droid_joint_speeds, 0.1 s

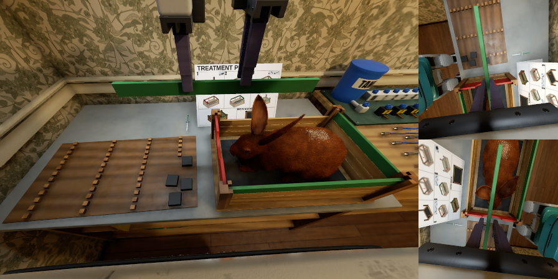R joints 129 20 -106 75 125 -99 -38, 479 -107 1179, 0 0 -100, -100 0 0, 26. L joints 121 10 -96 68 118 -101 -30, 479 32 1161, 0 1 -100, 100 0 0, 9. Torso joints 375. Base. Head -3 50. Camera 147 -4 1340, 64 -3 -76, -5 -100 0

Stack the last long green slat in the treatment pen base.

[-0.14, -0.04, 0.00, 0.16, -0.08, 0.19, 0.16, 0.80, 0.00, 0.01, 0.00, 0.01, 0.00, 0.00, 0.00, 1.00, 0.000, 0.000, 0.000, 0.00, 0.00, 0.00]
